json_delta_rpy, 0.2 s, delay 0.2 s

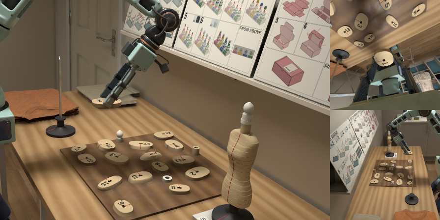R 364 -133 259, -56 16 -81, -28 -96 1, 56. Base. Camera -115 -1189 634, 51 79 -33, 85 -52 7

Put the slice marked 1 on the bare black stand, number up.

{"arm": {"position": {"x": -6.8, "y": 36.0, "z": 18.9}, "rotation": {"roll": -0.1, "pitch": 0.0, "yaw": 14.7}, "grip": 0.37}}
